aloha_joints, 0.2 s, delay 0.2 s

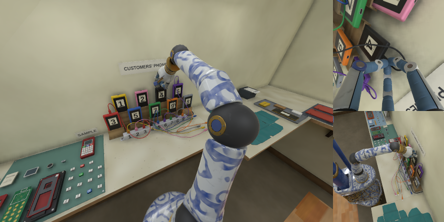R joints -105 -16 -109 74 -7 54 -10, 611 -142 275, 73 2 -68, 68 -1 73, 0, tips 0 -9 141, 7 1 146, -8 2 147. Torso joints 294. Base. Head -26 35. Camera 18 112 516, 74 -36 -57, -44 -90 0
[-1.829, -0.284, -1.902, 1.287, -0.130, 0.945, -0.171, 0.00, 0.000, -0.009, 0.141, 0.007, 0.001, 0.146, -0.008, 0.002, 0.147, 0.294, 0.000, 0.000, 0.000, -0.456, 0.607]

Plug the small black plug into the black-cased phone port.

[-1.850, -0.293, -1.911, 1.271, -0.144, 0.962, -0.161, 0.00, 0.000, -0.018, 0.144, 0.007, 0.004, 0.143, -0.007, 0.004, 0.143, 0.293, 0.000, 0.000, 0.000, -0.456, 0.607]
